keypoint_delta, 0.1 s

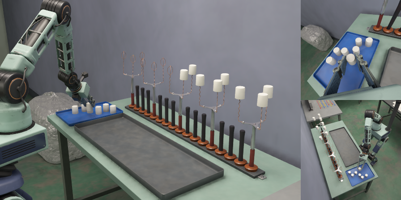R -335 614 1791, 18 71 69, 97 1 -26, 32. Base. Camera 696, -1 32 95, 100 2 0

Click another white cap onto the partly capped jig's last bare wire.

R514449492537502490474502505 B500500500
